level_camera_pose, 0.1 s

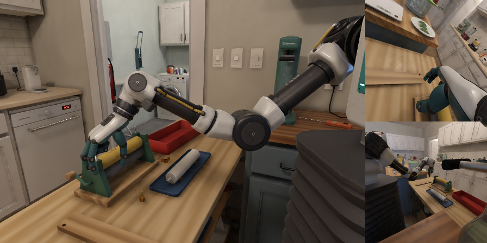R -200 291 554, 0 100 -1, -83 0 -55, 59, tips 15 9 125, 24 84 126, 6 84 125, -10 41 66, -22 39 60. Base. Camera 1243, 0 29 96, 100 0 0
R450573389500600499417500445059t500500500i500500500m500500500r500500500l500500500 B500500500

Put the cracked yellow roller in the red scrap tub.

R449566396500600500409500459060m500499500
